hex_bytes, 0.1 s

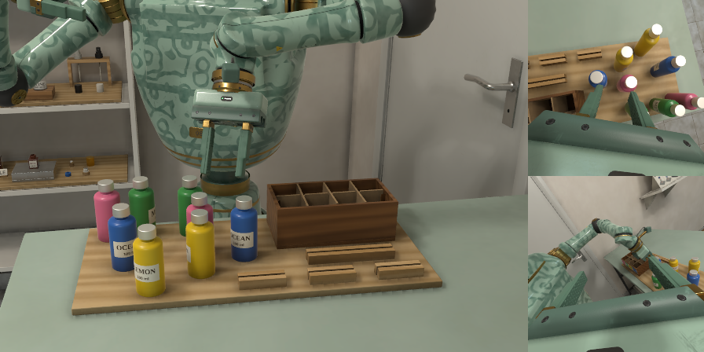R -289 144 1151, 95 18 -25, -28 19 -94, 110. L -62 372 949, -10 88 -47, -97 1 24, 46. Base. Camera 1370, 0 38 93, 100 -1 0

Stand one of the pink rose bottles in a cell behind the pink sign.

8008008008008008000008428638267E07FE833953800800800
